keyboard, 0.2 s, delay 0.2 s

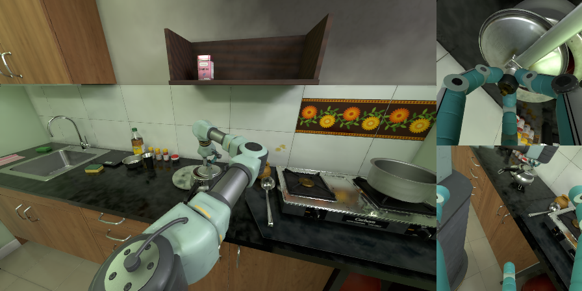R 315 213 -25, -59 32 74, 80 13 59, 142, tips 0 -82 147, 71 41 147, -71 41 147. L -53 409 710, 7 93 36, -23 37 -90, 17, tips 0 16 145, 15 -8 145, -14 -8 144. Camera 617, 0 40 92, 100 0 0

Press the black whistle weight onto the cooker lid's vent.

R> s1 L> f5 z4
